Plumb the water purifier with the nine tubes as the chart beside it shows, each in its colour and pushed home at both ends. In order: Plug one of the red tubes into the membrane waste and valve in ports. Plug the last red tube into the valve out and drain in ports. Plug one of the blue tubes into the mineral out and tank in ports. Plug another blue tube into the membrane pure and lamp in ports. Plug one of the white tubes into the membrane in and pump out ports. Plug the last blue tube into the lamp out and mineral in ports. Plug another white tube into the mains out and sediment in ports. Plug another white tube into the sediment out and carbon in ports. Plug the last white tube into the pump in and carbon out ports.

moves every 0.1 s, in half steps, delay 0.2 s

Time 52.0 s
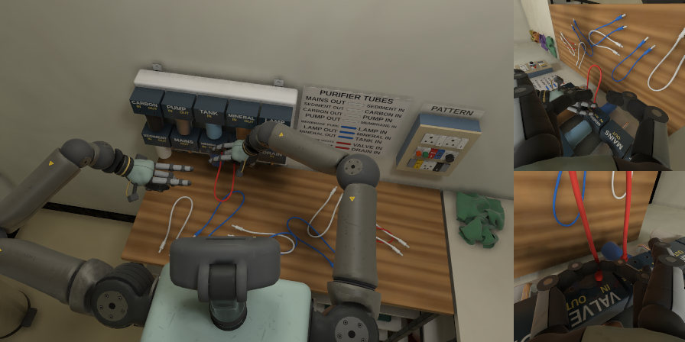C556 R486779445461589525410458509000t500489630i523578645m500506633r477578645e565692374 L440754405571570502430571511017t500519629i523399631m500483631r477399631e351706336

R502492492
hold
hold
R503496496
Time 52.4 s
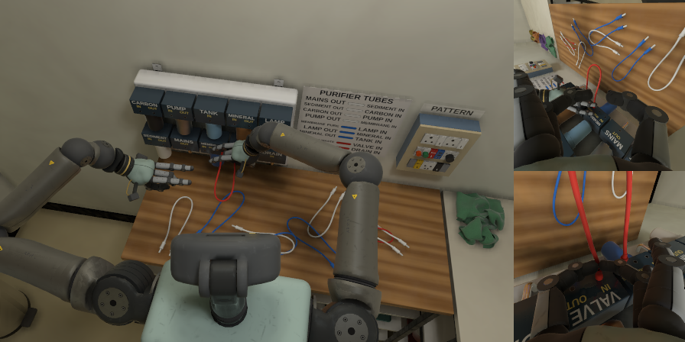C556 R486778445461588525410457509000t500489631i523578645m500506633r477578645e566691373 L440754405571570502430571511017t500519629i523399631m500483631r477399631e351706336

hold
R503496495
hold
R503498496500500500500
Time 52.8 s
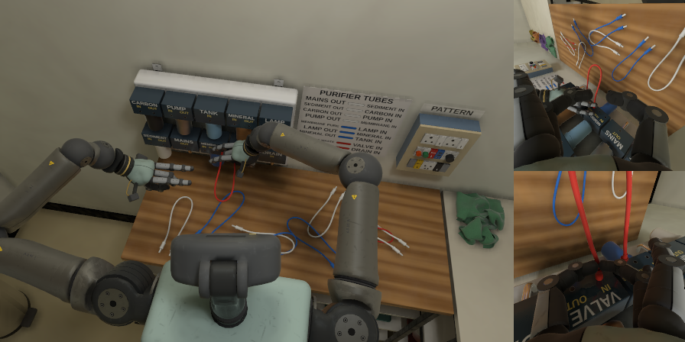C556 R486779445461588525410457509000t500489631i523578645m500507633r477578645e566691373 L440754405571570502430571511017t500519629i523399631m500483631r477399631e351706336

hold
hold
hold
R503498496
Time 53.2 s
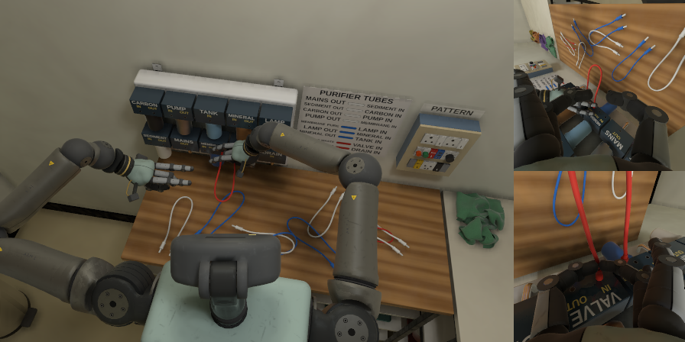C556 R486779445461588525410457509000t500489631i523578645m500507633r477578645e566692373 L440754404571570502430571511017t500519629i523399631m500483631r477399631e351706336

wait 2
R503498496500500500500
hold
Rt500521483i500502499m500469471r500502499
Rt500513490i500511494m500481483r500511494
Rt500500496i500517490m500499494r500516491
Rt500495499i500521486m500508498r500517489
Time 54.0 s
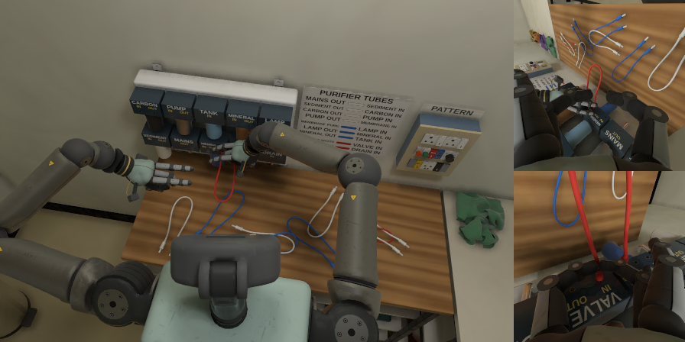C556 R486779445461589525410457509000t500489630i523578645m500507633r477578645e565692373 L440754405571570502430571511017t500519629i523399631m500483631r477399631e351706336

Rt500494499i500516489m500508498r500513491
Rt500494500i500509493m500508500r500510492
Rt500497500m500503500
Rt500499500
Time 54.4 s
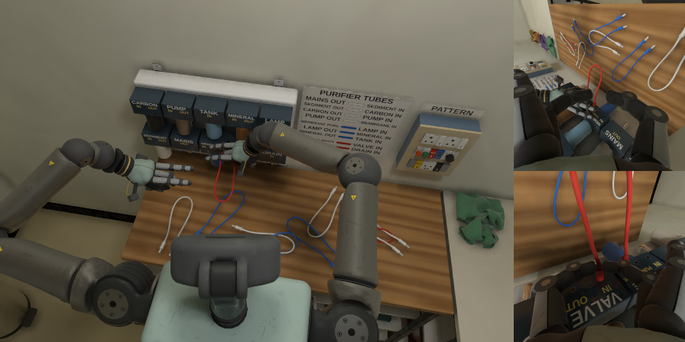C556 R487779445461589525410458509008t500486629i523599632m500512630r477596634e565692373 L440754405571570502430571511017t500519629i523399631m500483631r477399631e351706336

R504486491502500500500t500498500m500502500
R513460476r500501499
R524434462
R533420450500498500500
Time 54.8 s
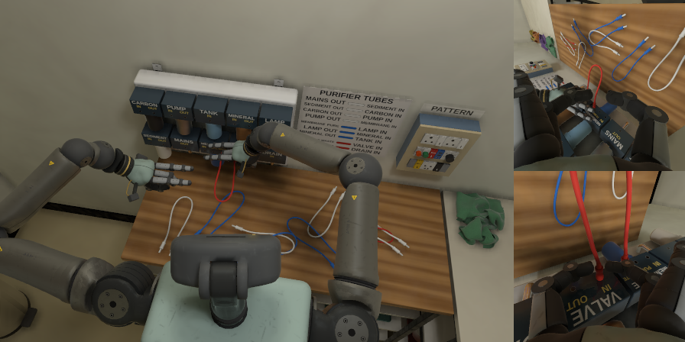C556 R487778444461588525410457509015t500483629i523602629m500516630r477602630e566691373 L440754405571570502430571511017t500519629i523399631m500483631r477399631e351706336

R548426447502492498500e554448464
R566456448503482496500
R581492456503472495500
R587524467505466495500
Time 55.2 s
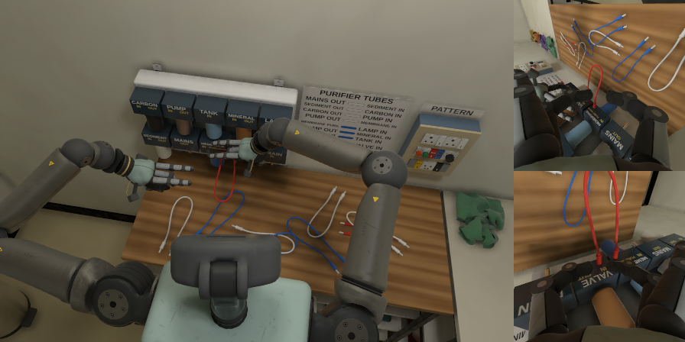C556 R494763435460588526410458506018t500482629i523602629m500517630r477603629e578681367 L440754404571570502430571511017t500519629i523399631m500483631r477399631e351706336

R585540473505464495500e552510476
R583544474505464495500e543510478
R583542473506464493500e539508478
R583542473506464493500e535510479
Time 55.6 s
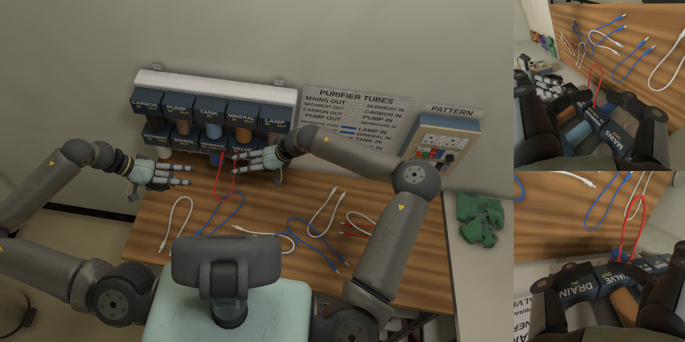C556 R512766427459589519409461483018t500482629i523602629m500517630r477603629e592680359 L441754405571570502430571511017t500519629i523399631m500483631r477399631e351706336

R583542474506464493500
R585544475506464493500e536526483
R585544475506464493500e538534483
R585544475506464493500e534534485
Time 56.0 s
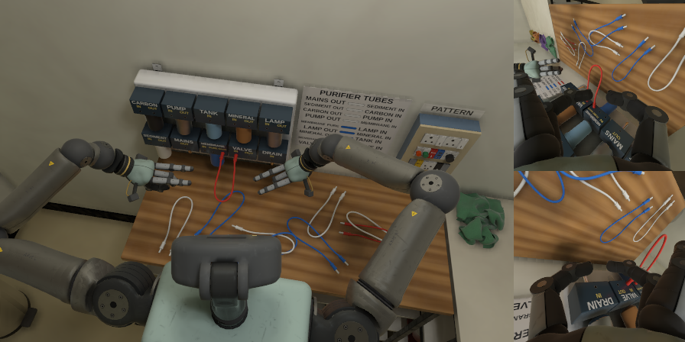C556 R530776421459590512416467456018t500482629i523602629m500517630r477603629e601682354 L440754404571570502430571511017t500519629i523399631m500483631r477399631e351707336

R583542474508464493500e532538484
R583544473508462493500e528536485
R583544474506462493500e523532486
R581542474506464493500e519532490
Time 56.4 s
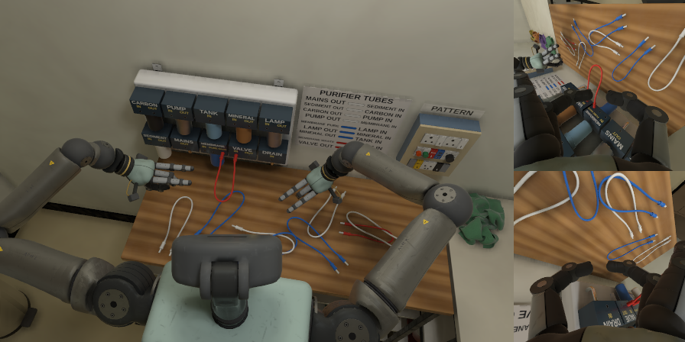C556 R549786416461592505430473434018t500482629i523602629m500517630r477603629e610689349 L440754405571570502430571511017t500519629i523399631m500483631r477399631e351706336

R581542474506464493500e519534490
R583542474508464493500e514532491
R583544474508464493500e517532487
R583544473506464493500e509524494
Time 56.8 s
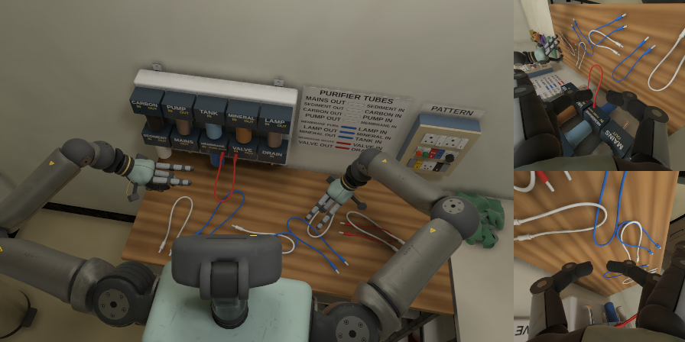C556 R567795411464593498450479416018t500482629i523602629m500517630r477603629e616697346 L440754404571570502430571511017t500519629i523399631m500483631r477399631e351706336

R581542474506462493500e509526494
R581542474508462493500e508528493
R572538476506468493500e509528494
R555528483505476495500
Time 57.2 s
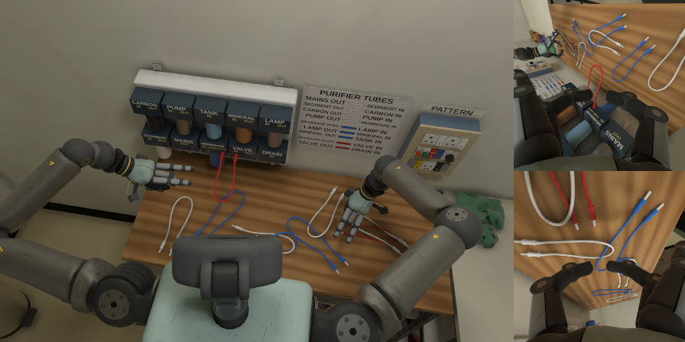C556 R585805405470595493475486404018t500482629i523602629m500517630r477603629e619703343 L441754404571570502430571511017t500519629i523399631m500483631r477399631e351706336

R533518487503484496500
R516506493
hold
hold
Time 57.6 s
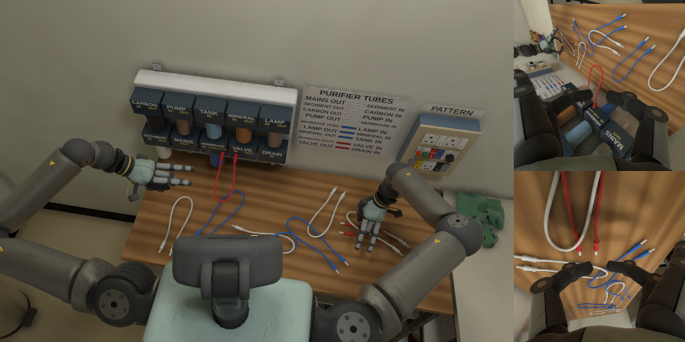C556 R598812401474596491494489401018t500482629i523602629m500517630r477603629e621707341 L441754404571570502430571511017t500519629i523399631m500483631r477399631e351706336

hold
hold
hold
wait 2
R498498498
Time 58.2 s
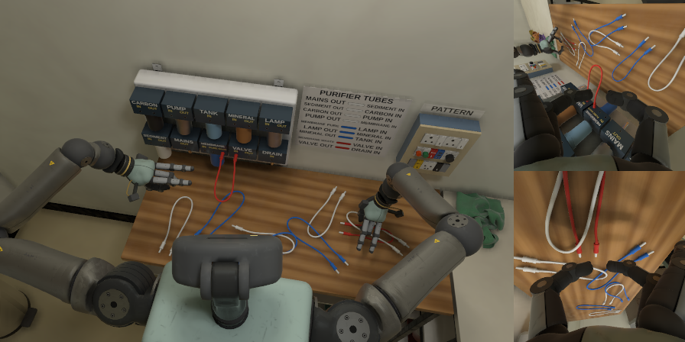C556 R598812401475596491494489401018t500482629i523602629m500517630r477603629e621707341 L441754404571570502430571511017t500519629i523399631m500483631r477399631e351706336

hold
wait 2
R495514497
R491530496
R487542495
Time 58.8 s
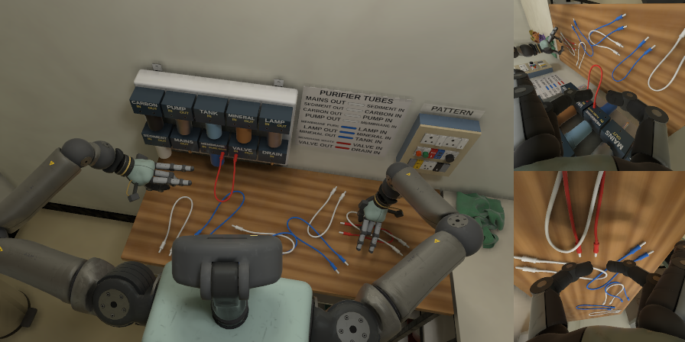C556 R598812401475596491494489401018t500482629i523602629m500517630r477603629e621707341 L441754404571570502430571511017t500519629i523399631m500483631r477399631e351706336

R483548494
R485540493
R491526494
R495512495
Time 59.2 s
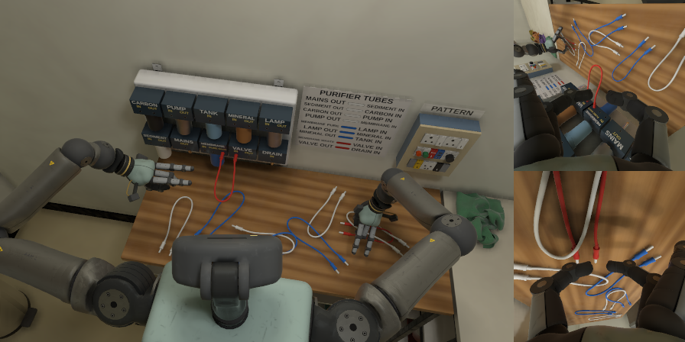C556 R595821401475596491494489401018t500482629i523602629m500517630r477603629e619711343 L441754404571570502430571511017t500519629i523399631m500483631r477399631e351706336

R498504498
hold
hold
hold
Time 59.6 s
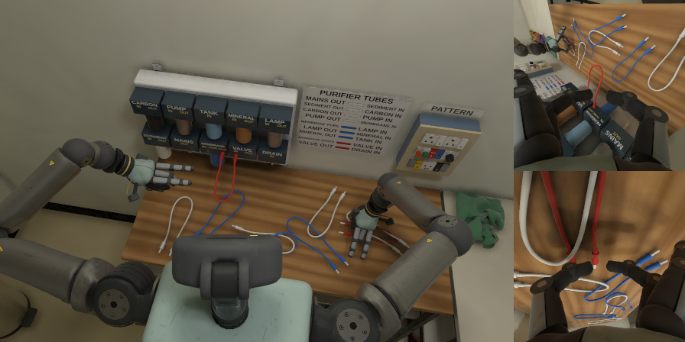C556 R594825400475596491494489401018t500482629i523602629m500517630r477603629e619714344 L441754404571570502430571511017t500519629i523399631m500483631r477399631e351706336

R500510498500500498500
R500522498500502498500
R500528498
R502526498
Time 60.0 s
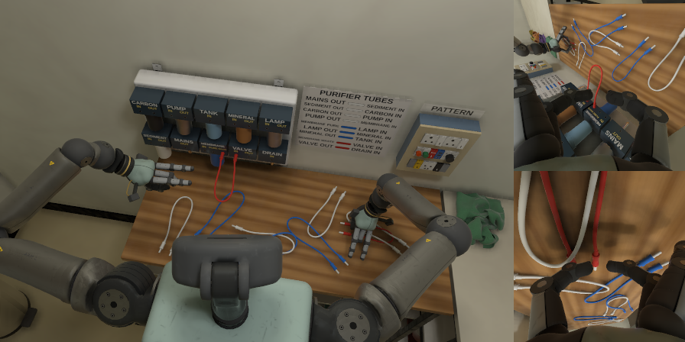C556 R594827400476597491494489401018t500482629i523602629m500517630r477603629e619714344 L440754404571570502430571511017t500519629i523399631m500483631r477399631e351706336

R501522496
R501524494t500502501m500499500
Rt500505502m500496501
hold
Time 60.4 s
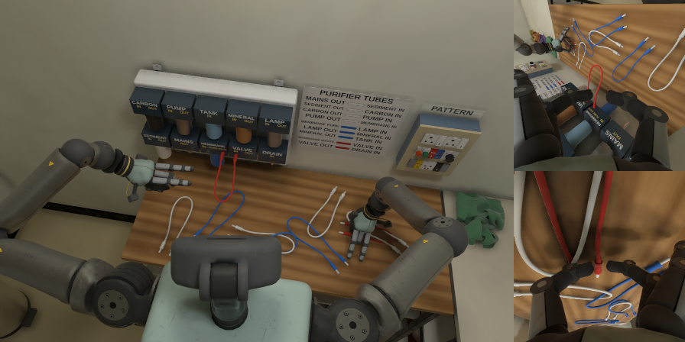C556 R594830401476597493493492401016t500483627i523602629m500517630r477603629e618717345 L440754404571570502430571512017t500519629i523399631m500483631r477399631e351706336

Rt500502503m500495500
Rt500501504m500495500
Rt500496502m500499499
R499502494t500505497i500498502m500486492r500497502
